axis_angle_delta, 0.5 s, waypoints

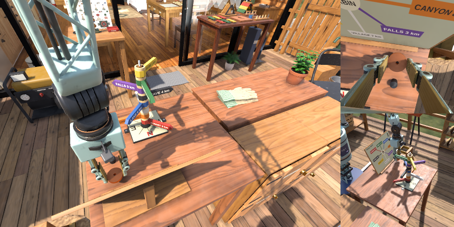R 687 196 66, 1 0 -100, -1 100 0, 54. Base. Camera 350 144 617, 66 -32 -68, -41 -91 3

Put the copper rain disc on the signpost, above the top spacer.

position: 7.3 -6.8 17.3; rotation: -0.11 0.99 0.03 1.0; gripper: 4.5
base: 0.0 0.0 0.0
